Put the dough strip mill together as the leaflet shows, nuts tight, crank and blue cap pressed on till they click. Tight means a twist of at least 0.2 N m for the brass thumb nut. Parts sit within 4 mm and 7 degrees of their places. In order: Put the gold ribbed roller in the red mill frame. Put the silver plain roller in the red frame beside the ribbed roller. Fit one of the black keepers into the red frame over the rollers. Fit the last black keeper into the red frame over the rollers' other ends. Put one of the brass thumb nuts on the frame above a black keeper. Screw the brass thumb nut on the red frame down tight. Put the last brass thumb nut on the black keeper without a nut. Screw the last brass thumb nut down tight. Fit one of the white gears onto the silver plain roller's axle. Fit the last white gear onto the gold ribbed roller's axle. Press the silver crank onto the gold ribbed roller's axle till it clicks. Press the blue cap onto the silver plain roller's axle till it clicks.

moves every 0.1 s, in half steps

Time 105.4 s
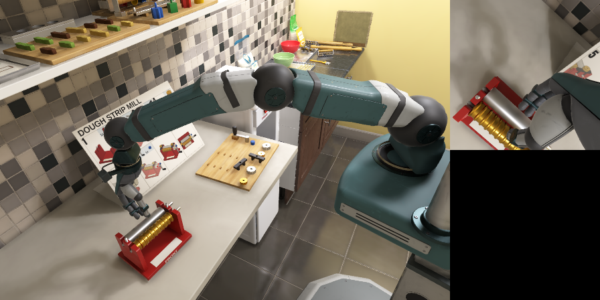C536 R432650387542584465430554547035t518523625i521574626m504572626e519569396

Rt548535485i503545492m499539502
Rt546554468i505559478m500559492
Rt520561457i504546476m501560479
Rt494550462i502523483m501542476
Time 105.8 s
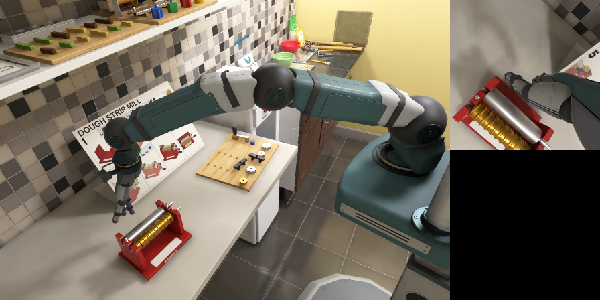C536 R432650387542584465430554547038t572584588i526635605m504639615e519569396

Rt486528479i501509492
Rt490508496i499500501m500506494
Rt497494506i493478517m499479514
Rt493479512i490445527m499431519
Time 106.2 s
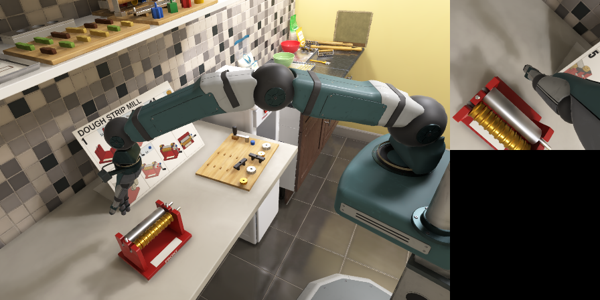C536 R432650387542584465430554547019t558598580i522627613m504637615e519569396

Rt483466511i493422520m501402486
Rt471457501i498433506m502421458
Rt472463494i501459497m503463456
Rt482476494i501484497m501492479
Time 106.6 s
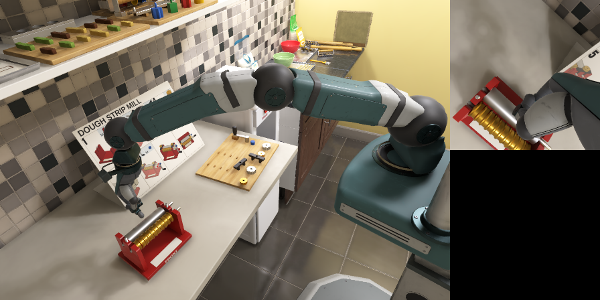C536 R432650387542584465430554547000t529552585i517551626m506544581e519569396

Rt492490497i500495498m500498493
Rt496497497m500500495
R501498507501496507500t498499498
R503494517502490521500t499499498i500501500
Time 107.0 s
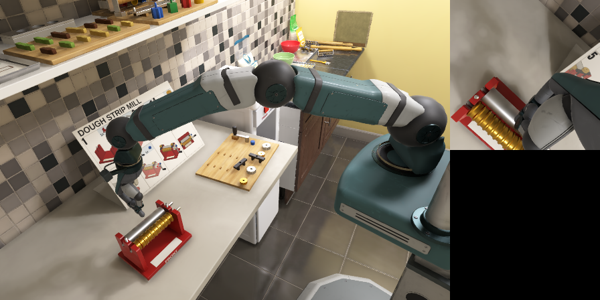C536 R432650388539586466427551545000t523543583i517547624m506544575e520568396

R510492531503484537500t499500498
R514498546509476552500t499501498i500502501
R516504551515474559500i500502501
R517508545516480551500t499501499
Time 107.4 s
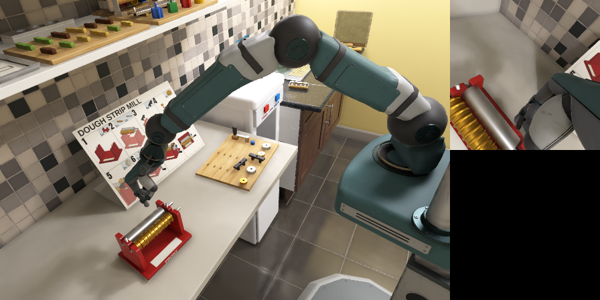C536 R434650398509597477407516534000t522544581i518548625m506544575e530548400

R514516533514486537500t499500499
R505532518509492519500
R501540507t499500500
R504538502
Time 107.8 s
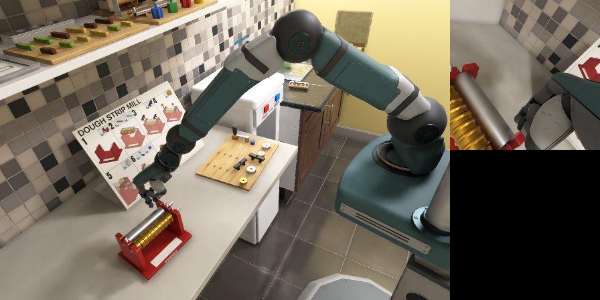C536 R435657401498598483404503529000t521544580i518548625m506544575e531546401

R513530501
R526516505499502502500
R538506508
R543500511500504500500
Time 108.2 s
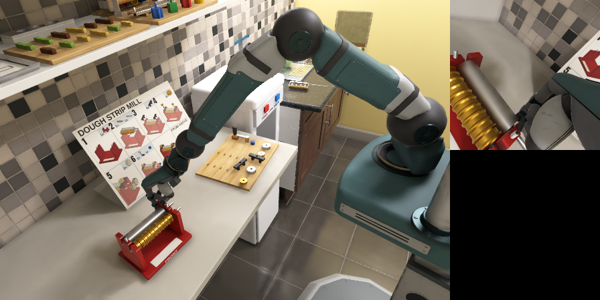C536 R440659401496598483405501530000t521544580i517555627m506544575e532545402

R550502516i500496499
R556504517499504497500i500494498
R562506513i500489497
R563506502i500485496
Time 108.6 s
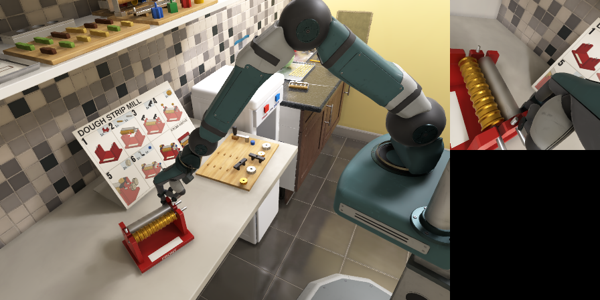C536 R448659404495598483405501532000t521544580i516565628m506544575e536541403

R562506493499500497500i500482496
R562506484499498497500i502478495
R560506474499496497500i503476494
R553506465500494496500i504471493
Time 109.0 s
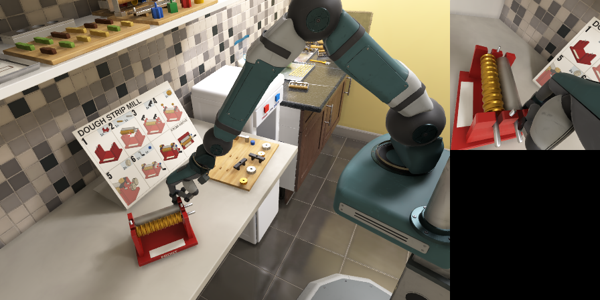C536 R457659402495598483405501530000t521544580i514571629m506544575e540536402

R550506457500494496500i505468492
R545506448499492497500i506464490
R540506441499490497500i506464490
R533506438500490496500i506468489
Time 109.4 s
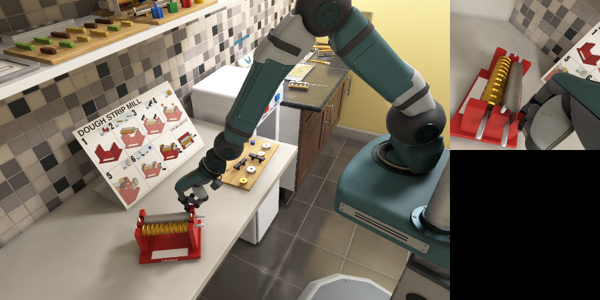C536 R464659395497598482403502526000t521544580i516553626m506544574e542534399

R524504436499488497500i506472488
R517504438499488497500i506474487
R509502447i506476488
R503500479500498500500i505480489
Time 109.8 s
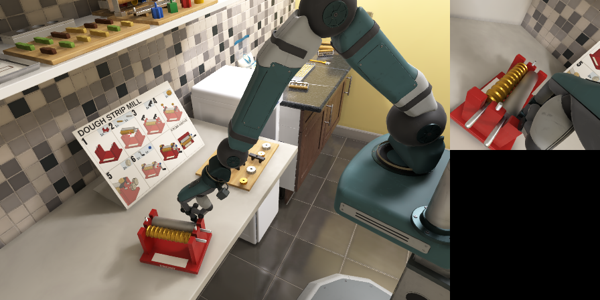C536 R467660387499598482402503520000t521544580i518540622m506544574e543533395

R501500503500502500500i505482489
R501500507i504485491
hold
Ri503489493
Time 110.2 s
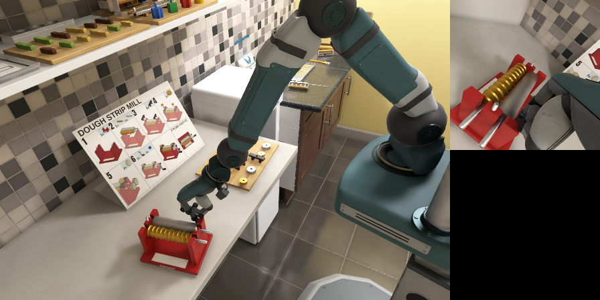C536 R467660387499598482402502521000t521542581i519536620m506544574e543533396

R502500501i503491494
R502500501i502492495
Ri502494497
R503498499i501496498
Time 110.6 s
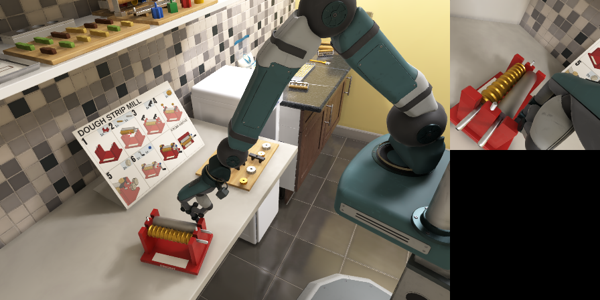C536 R467660388499598482402503521000t521543581i519536620m506544574e543533396

Ri501497499
Ri501497499
Ri499500500
Ri499503501
Ri499505502
hold
R501500498
Ri500502501
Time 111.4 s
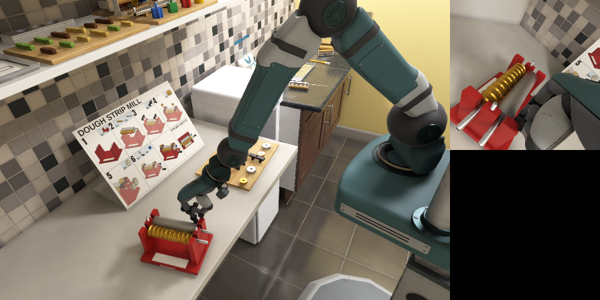C536 R467660388499598482402503521000t521543581i518544623m506544574e543533396

hold
hold
R500484504500502500500i499502501
R501468512i499502501
